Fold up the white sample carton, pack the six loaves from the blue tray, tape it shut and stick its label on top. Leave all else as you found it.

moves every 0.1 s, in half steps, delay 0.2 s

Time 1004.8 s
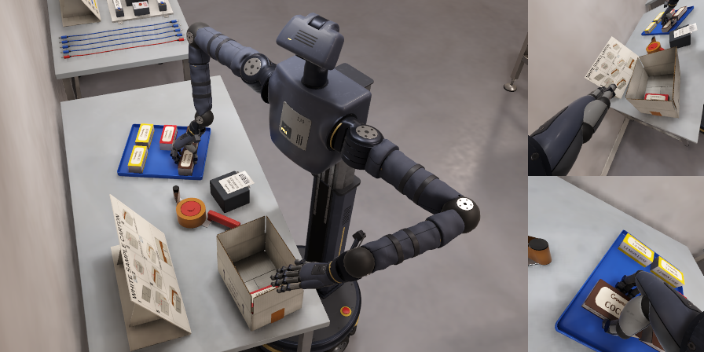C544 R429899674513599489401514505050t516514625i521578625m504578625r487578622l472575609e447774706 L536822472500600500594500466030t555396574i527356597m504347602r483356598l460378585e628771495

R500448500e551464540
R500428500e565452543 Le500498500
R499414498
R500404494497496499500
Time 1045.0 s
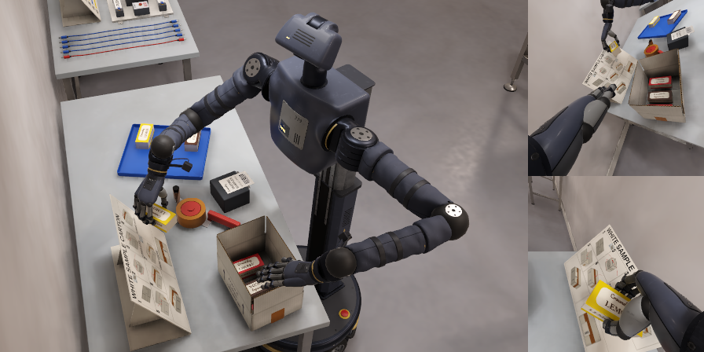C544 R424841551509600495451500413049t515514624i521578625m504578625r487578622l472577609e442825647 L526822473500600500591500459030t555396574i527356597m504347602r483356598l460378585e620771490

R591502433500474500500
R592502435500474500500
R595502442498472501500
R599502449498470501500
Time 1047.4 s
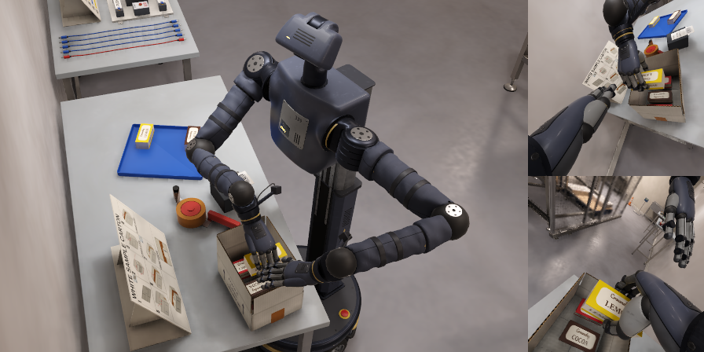C544 R507844515509599504545500411049t515514624i521578625m504578625r487577621l472577609e453817601 L526822473500600500591500459030t555396574i527356597m504347602r483356598l460378585e620771490

R501586502
R500588500
R501590502
R501588502
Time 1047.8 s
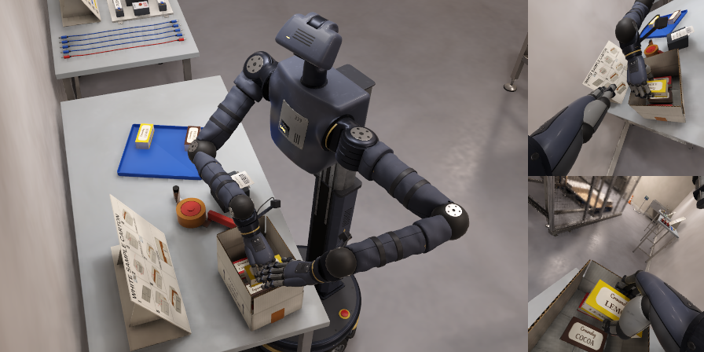C544 R507861515510599505544500410049t516514624i520578625m504578625r487577621l472576609e454821604 L526822473500600500591500459030t555396574i527356597m504347602r483356598l460378585e620771490

R499578503
R500564500
R500550500
R500540500
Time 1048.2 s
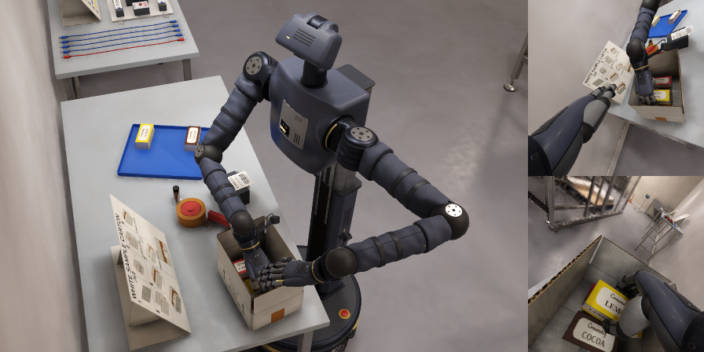C544 R507877516510599505544500410049t516514624i520578625m504578625r487577621l472576609e458827607 L526822473500600500591500459030t555396574i527356597m504347602r483356598l460378585e620771490

R500528500t499516498i500492499l500499500
R501518502
R501508502
R498502501
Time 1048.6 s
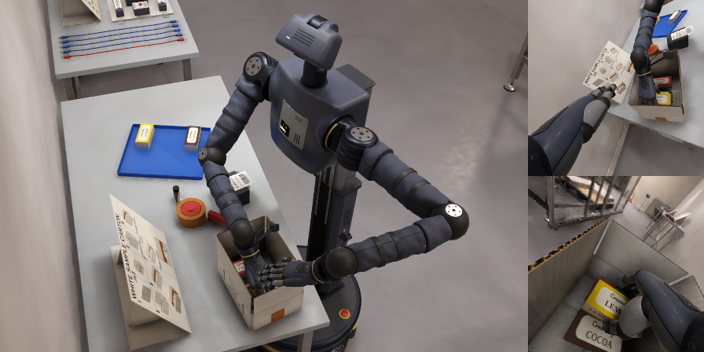C544 R507886515510599504544500410049t516514624i521578625m504578625r487577621l472576609e461830608 L526822473500600500591500459030t555396574i527356597m504347602r483356598l460378585e620771490

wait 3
Rt499512499i500494500m500497500
Rt500504500i500498500m500499500r500499500l500499500
Rt500499500i500501500m500501500r500501500l500501500
Rt500498500i500502500m500502500r500503500l500503500
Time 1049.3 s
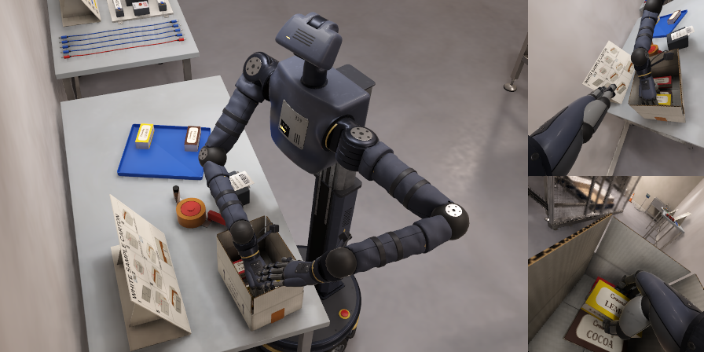C544 R507887516510599504544500410050t516513624i521578626m504578625r487577621l472576609e462830608 L526822473500600500591500459030t555396574i527356597m504347602r483356598l460378585e620771490

Rt500497500i500504500m500504500r500504500l500504500
Rr500504500l500504500
hold
Rr500501500
hold
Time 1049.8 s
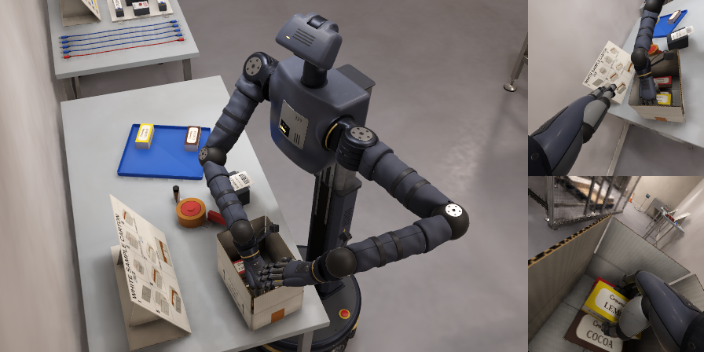C544 R507887516509599504544500410057t516510624i521582626m504581625r487581621l472580609e462830608 L526822473500600500591500459030t555396574i527356597m504347602r483356598l460378585e620771490

hold
hold
R500492500
R500482500
R500468500
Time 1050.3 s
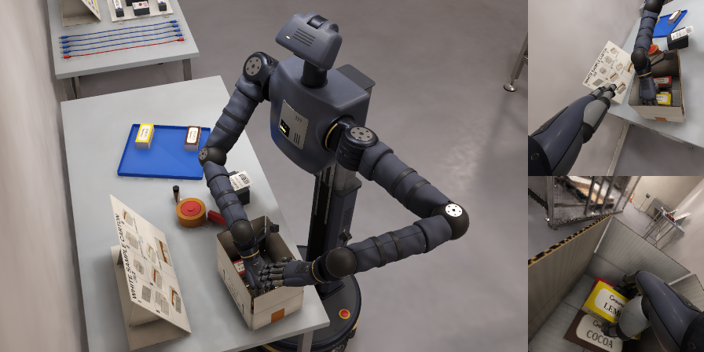C544 R507887516509599504544500410058t516509624i521582626m504582625r487582621l472581609e462830608 L526822473500600500591500459030t555396574i527356597m504347602r483356598l460378585e620771490

R500454500
R500436500
R501422502t500501500m500501500r500501500l500504500e473472488
R500408500
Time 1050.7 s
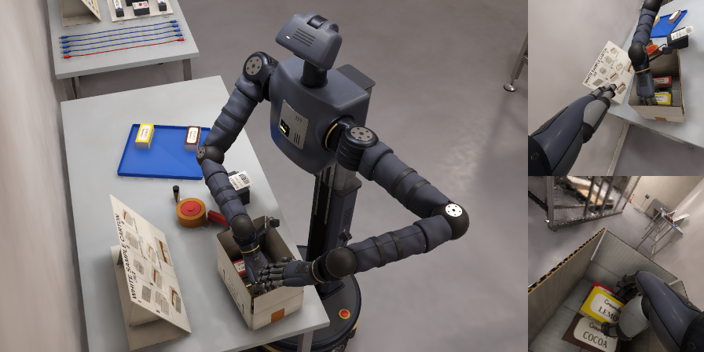C544 R507879515509599504544499410058t516509624i521582626m504582625r487582621l472581609e460828608 L526822473500600500591500459030t555396574i527356597m504347602r483356598l460378585e620771490

R498398501
R496394501502498499500l500501500
R489402504502496499500t499501500
R467420509502490499500
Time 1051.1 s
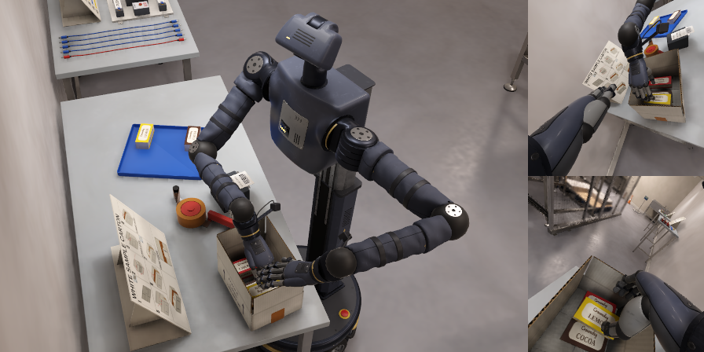C544 R507859516509599504544499410058t516510624i521582626m504583625r487583621l472585609e454822605 L526822473500600500591500459030t555396574i527356597m504347602r483356598l460378585e620771490

R442442516503486501500
R417466524503482501500
R401484532503480501500
R393492541503480501500
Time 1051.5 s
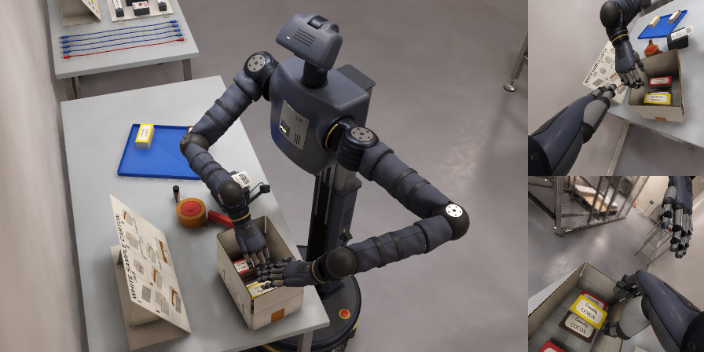C544 R500844517509599506550501413057t515510624i521582626m504583625r487583621l472585609e447814604 L526822473500600500591500459030t555396574i527356597m504347602r483356598l460378585e620771490

R395494546503482501500
R400496553503484501500
R404498558503486501500
R407498563503486501500
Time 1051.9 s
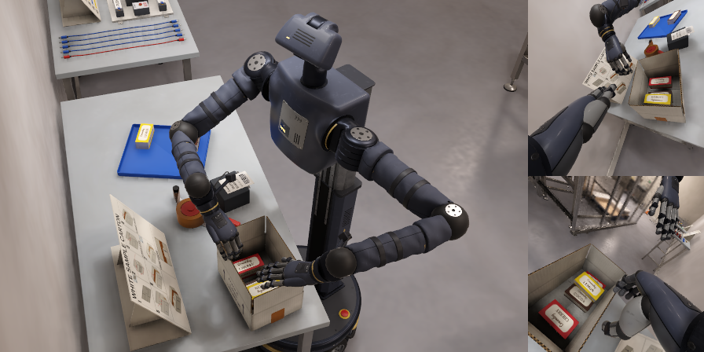C544 R476842527506599508563502422057t515511624i521582626m504583625r487583621l472585609e438810614 L526822473500600500591500459030t555396574i527356597m504347602r483356598l460378585e620771490

R409500567503486501500
R412500570503486501500
R415500573503486501500e476480561
R421500580503486501500
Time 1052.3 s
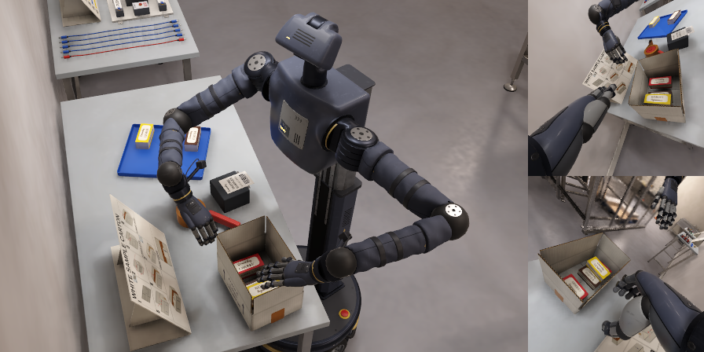C544 R459841539505599510569504428057t515511624i521582626m504583625r487583621l472585609e432808627 L526822473500600500591500459030t555396574i527356597m504347602r483356598l460378585e620771490

R428500586503488501500
R434500592503488501500
R437500593503488501500
R437500593501488502500
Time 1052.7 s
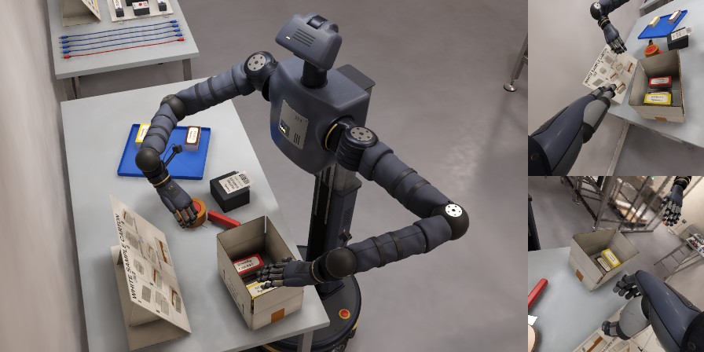C544 R442841556503599511576505435057t515511624i521582626m504583625r487583621l472585609e428804641 L526822473500600500591500459030t555396574i527356597m504347602r483356598l460378585e620771490

R437500593501488502500
R444500597503488501500
R454502600503488501500
R462504606503488501500e509476575
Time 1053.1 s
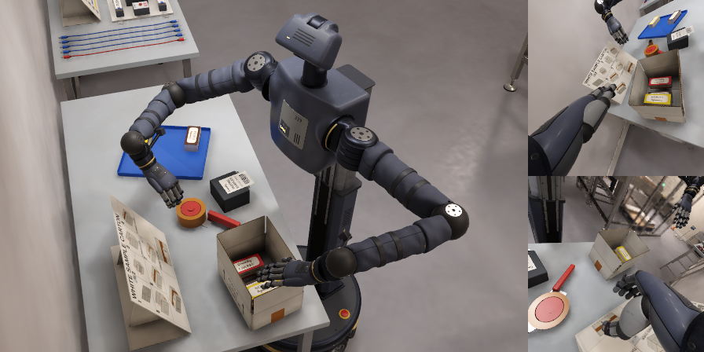C544 R426841579500599511582506443057t515511624i521582626m504583625r487583621l472585609e427802656 L526822473500600500591500459030t555396574i527356597m504347602r483356598l460378585e620771490

R468504610503488501500e512472578
R472504611503488501500
R473506608503488501500
R473506608503490501500
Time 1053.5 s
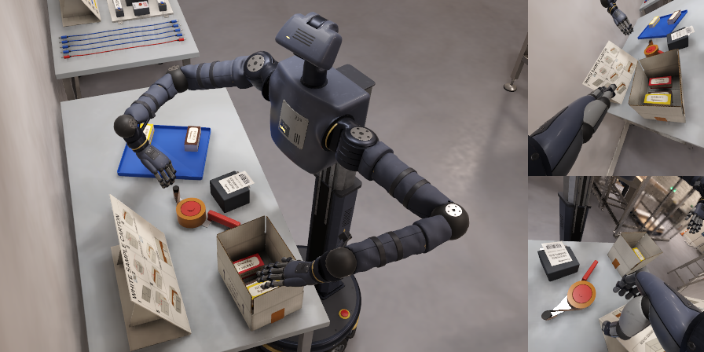C544 R418842601498599512587508451057t515511624i521582626m504583625r487583621l472585609e429797672 L526822473500600500591500459030t555396574i527356597m504347602r483356598l460378585e620771490

R476506610503490501500
R483508611501488502500
R492512613501488502500
R500514612503488501500
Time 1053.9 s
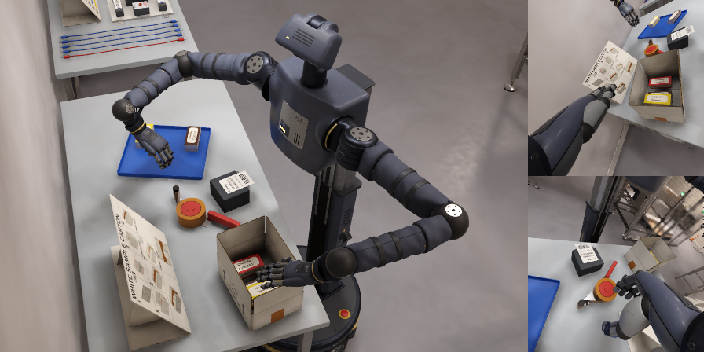C544 R413843625496599513590509458057t515511624i521582626m504583625r487583621l472585609e434792687 L526822473500600500591500459030t555396574i527356597m504347602r483356598l460378585e620771490

R506516612503488501500
R510518611500490500500
R510518611500490500500
R512520610501488502500
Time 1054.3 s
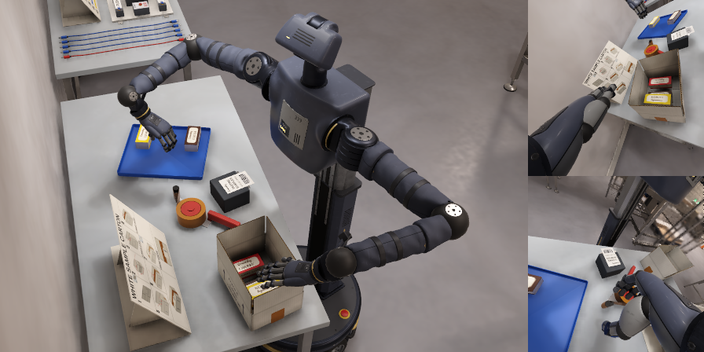C544 R413846646494599513593510466057t515511624i521582626m504583625r487583621l472585609e442783701 L526822474500600500591500459030t555396574i527356597m504347602r483356598l460378585e620771490

R516522609503488501500
R523528606503488501500
R531534604501488502500
R535536602501488502500
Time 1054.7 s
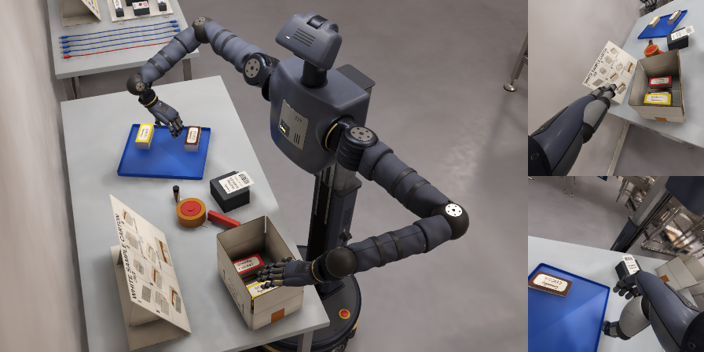C544 R416851672492599513596511474057t515511624i521582626m504583625r487583621l472585609e451771711 L526822474500600500591500459030t555396574i527356597m504347602r483356598l460378585e620771490

R536538600501488502500
R537546595501488502500
R537554589500488500500
R533562578500486500500
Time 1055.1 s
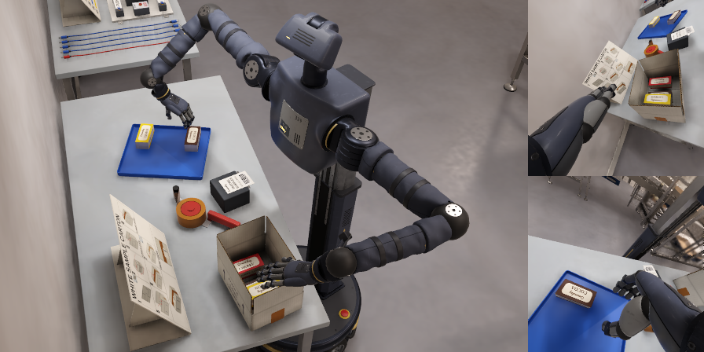C544 R424860694489599512598513483057t515511624i521582626m504583625r487583621l472585609e457761715 L526822473500600500591500459030t555396574i527356597m504347602r483356598l460378585e620771490

R530566564501486502500
R524554545501490502500
R516536528503494501500
R509516514
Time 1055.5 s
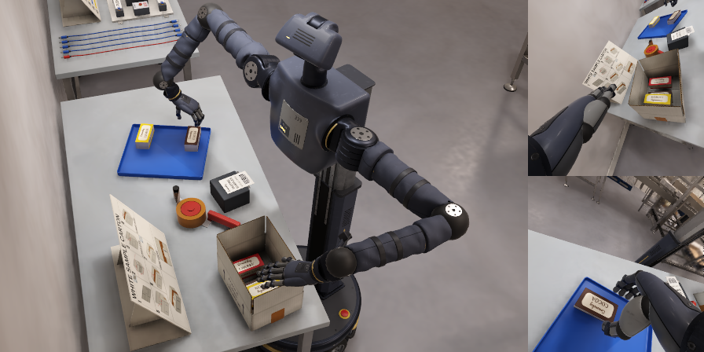C544 R430871708488599511599513492057t515511624i521582626m504583625r487583621l472585609e457760715 L526822474500600500591500459030t555396574i527356597m504347602r483356598l460378585e620771490

R504504505500498500500
hold
hold
R499500498
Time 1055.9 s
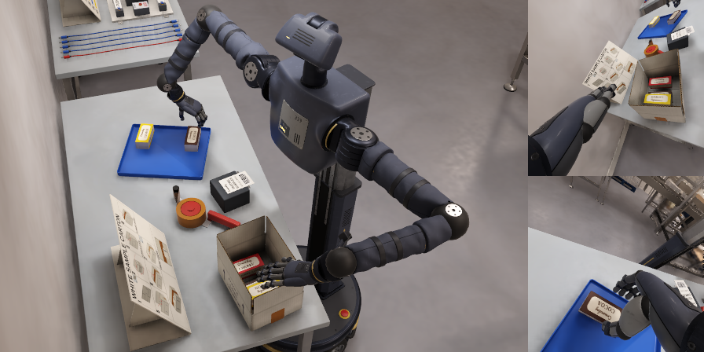C544 R432876712487599511599514495057t515511624i521582626m504583625r487583621l472585609e456762714 L526822473500600500591500459030t555396574i527356597m504347602r483356598l460378585e620771490

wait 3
R500510500t500495500i500506500m500506500r500506500l500505500
R500522500
R502538499
R501548497
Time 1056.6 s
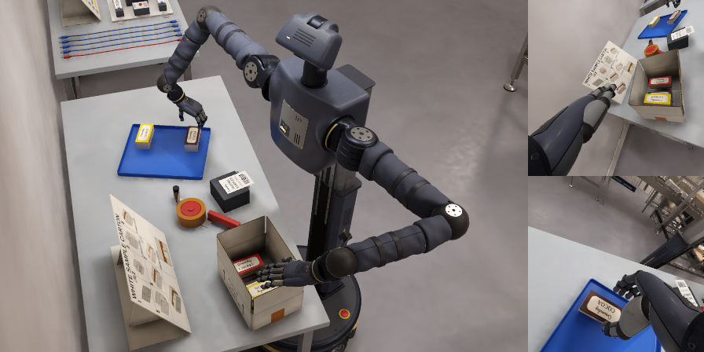C544 R432877712487599511599514495059t515510624i521583626m504584625r487584621l472587609e456762714 L526822473500600500591500459030t555396574i527356597m504347602r483356598l460378585e620771490

R501552497
R499550498
R502544499
R502538499
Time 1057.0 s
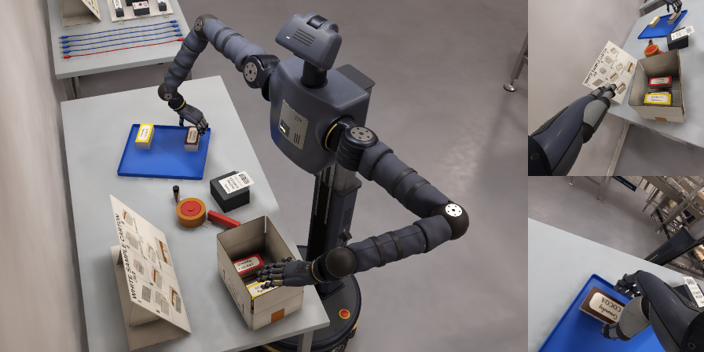C544 R432886711487599511599514495067t515506624i521588626m504589625r487589621l472590609e454770713 L526822473500600500591500459030t555396574i527356597m504347602r483356598l460378585e620771490

R500532500
R500530500
R500524500
R500516500
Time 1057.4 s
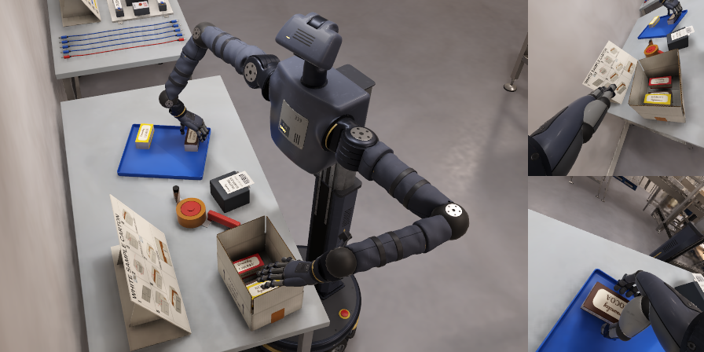C544 R432895711487599511599514495067t515506624i521588626m504589625r487589621l472590609e452777711 L526822473500600500591500459030t555396574i527356597m504347602r483356598l460378585e620771490

R500508500
hold
hold
hold
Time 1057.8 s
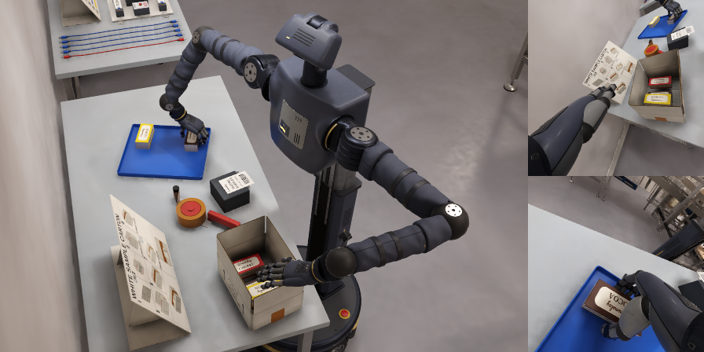C544 R432899711487599511599514495067t515506624i521588626m504589625r487589621l472590609e451780710 L526822473500600500591500459030t555396574i527356597m504347602r483356598l460378585e620771490

Rt500509500i500492500m500492500r500491500l500492500
Rt500512500i500489500m500488500r500488500l500489500
Rt500512500i500489500m500488500r500488500l500489500
Rt500510500i500488500m500488500r500488500l500489500
Rt500503500i500499500m500501500r501500500l500498500
Rt500510499i500499499m500501499r501499500
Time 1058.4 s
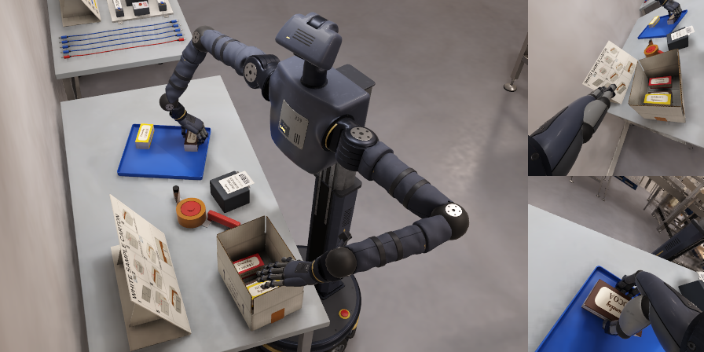C544 R432899711487599511599514495052t515513625i521580626m504580626r487580622l473581609e451780710 L526822473500600500591500459030t555396574i527356597m504347602r483356598l460378585e620771490

Rt500517498i500497499m500501499
Rm500498499
Rt500516497i500491499m500494499l500498500
hold
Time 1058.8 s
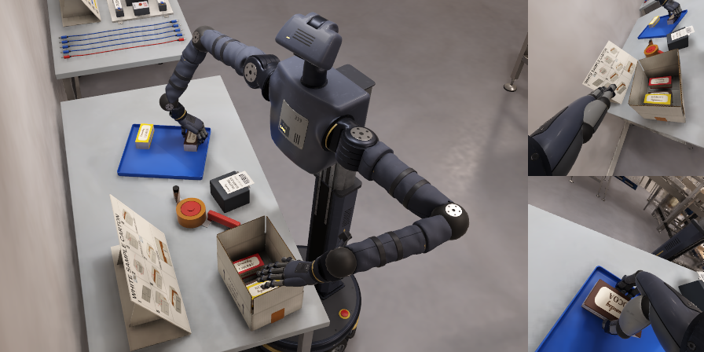C544 R432899711487599511599514495051t515513625i521579625m504580626r488578622l472577609e451780710 L526822473500600500591500459030t555396574i527356597m504347602r483356598l460378585e620771490

hold
R500492500t499515498i500491499l500499500
R500480500
R500462500
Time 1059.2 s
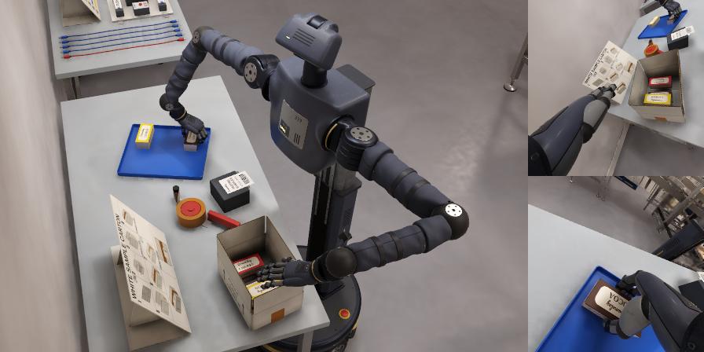C544 R432899711487599511599514495050t516515624i521579625m504579625r488579622l472576609e451780710 L526822473500600500591500459030t555396574i527356597m504347602r483356598l460378585e620771490

R501446497
R500428500
R499414498
R497404491500502500500e527434516
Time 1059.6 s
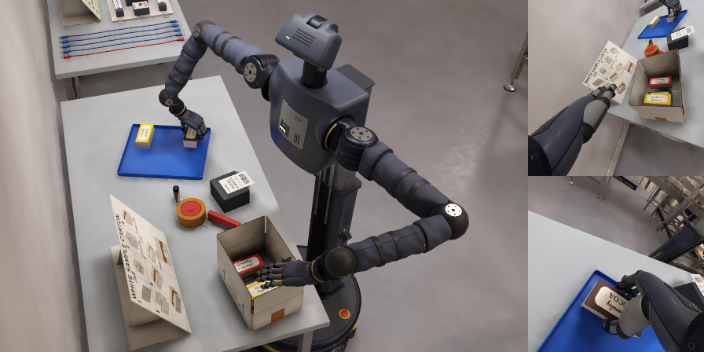C544 R432891711487598511599514495050t515514624i521579625m504579625r488578622l472576609e453774712 L526822474500600500591500459030t555396574i527356597m504347602r483356598l460378585e620771490

R492400482500504500500
R485400469500508500500
R481402456499512498500
R477412440499512498500
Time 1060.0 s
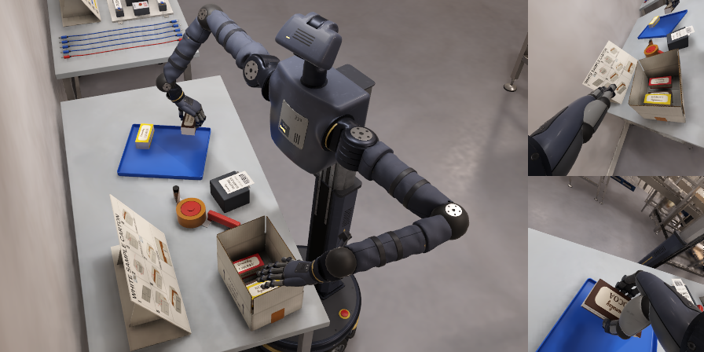C544 R431872709487598511599514494050t515514624i521579625m504579625r488578622l472576609e458759715 L526822473500600500591500459030t555396574i527356597m504347602r483356598l460378585e620771490

R474422429500512500500
R471438415500514500500
R470450405500514500500
R472460398500512500500
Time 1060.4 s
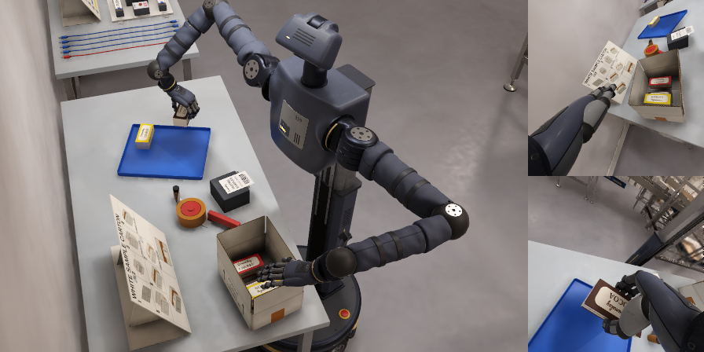C544 R427852698488598513598514485050t515514624i521579625m504579625r488578622l472576609e462753716 L526822473500600500591500459030t555396574i527356597m504347602r483356598l460378585e620771490

R473464395500512500500t498516498r500498499l501499500
R478474391500514500500
R485482389498514501500
R491490387498514501500
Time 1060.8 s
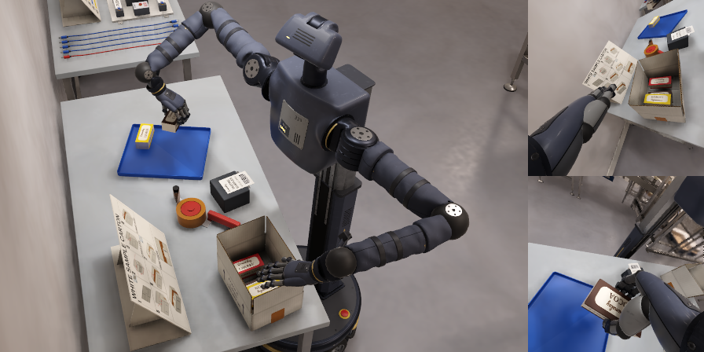C544 R421843676489598514596514476050t515514624i521579625m504579625r488578622l472576609e457760715 L526822474500600500591500459030t555396574i527356597m504347602r483356598l460378585e620771490

R493496386500512500500
R497498385500512500500
R499498384500514500500
R506496386498514501500
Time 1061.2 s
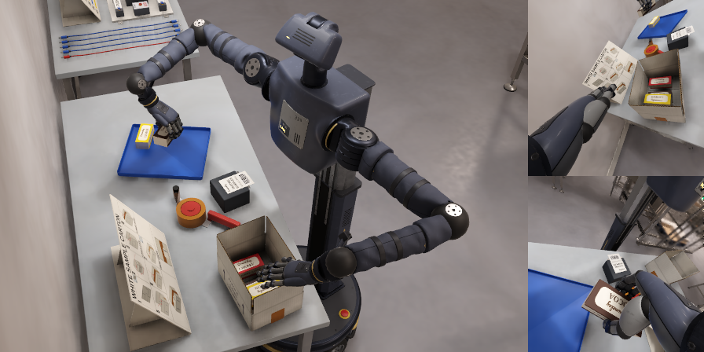C544 R418840653491598515593514467050t514514624i521579625m504579625r488579621l473576609e448776708 L526822474500600500591500459030t555396574i527356597m504347602r483356598l460378585e620771490

R516498387498512501500e461550435
R523498387500512500500e465544434
R527500387500514500500e467542429
R530500388498514501500e471536427
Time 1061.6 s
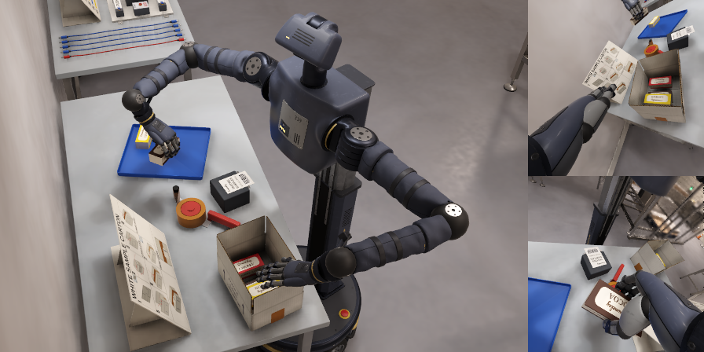C544 R419840631492598515590514459050t514514624i521579625m504579625r488579621l473576609e439789695 L526822473500600500591500459030t555396574i527356597m504347602r483356598l460378585e620771490

R532500390498512501500e476538424
R537498392498512501500e479534420
R545500396500514500500e484530423
R552500400500514500500e488526426
